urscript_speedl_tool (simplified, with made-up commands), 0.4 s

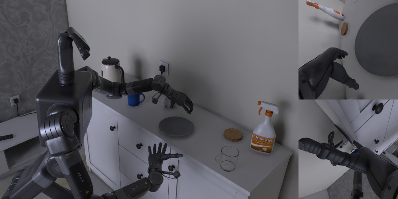R 51 865 1195, -4 -77 64, 19 62 76, 96, tips 122 1 32, 34 146 93, 6 156 99, -23 148 93, -49 122 84. L 187 883 1508, 25 87 42, -87 1 49, 96, tips 15 12 123, 21 -106 124, 4 -106 125, -13 -107 122, -28 -104 102. Camera 951, 0 48 88, 100 0 0

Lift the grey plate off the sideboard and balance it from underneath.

right: speedl(in_tool([-0.013, 0.017, -0.025, 0.26, 0.23, 0.07]), a=5)
right: rq_move(0)
right: set_thumb([0.000, 0.000, 0.000])
right: set_index([0.000, 0.000, 0.000])
right: set_middle([0.000, 0.000, 0.000])
right: set_ring([0.000, 0.000, 0.000])
right: set_little([0.000, 0.000, 0.000])
left: speedl(in_tool([0.000, -0.070, 0.031, 0.01, -0.07, 0.09]), a=5)
left: rq_move(0)
left: set_thumb([0.000, 0.000, 0.000])
left: set_index([0.000, 0.000, 0.000])
left: set_middle([0.000, 0.000, 0.000])
left: set_ring([0.000, 0.000, 0.000])
left: set_little([0.000, 0.000, 0.000])
